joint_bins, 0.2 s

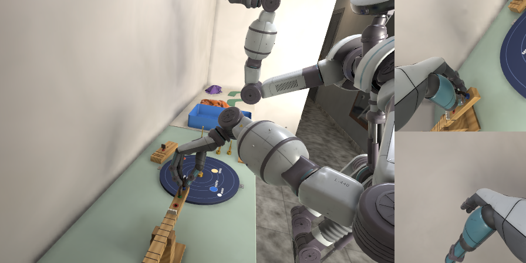R joints 76 12 -5 128 11 -95 97, 705 -168 790, 76 65 -6, 65 -76 5, 119, tips 21 -14 152, 30 130 154, 6 130 155. L joints 46 60 -43 122 16 -85 41, 633 389 162, 4 45 -89, -100 -2 -5, 2, tips 21 -48 153, 34 -70 155, 10 -71 155. Torso joints 512. Base. Camera 484 997 624, 18 -90 -41, -97 -24 10

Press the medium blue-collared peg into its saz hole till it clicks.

128 128 128 128 128 128 128 255 128 128 128 128 128 128 128 128 128 128 129 129 128 129 130 128 8 125 143 133 130 120 130 129 120 131 128 128 128 128
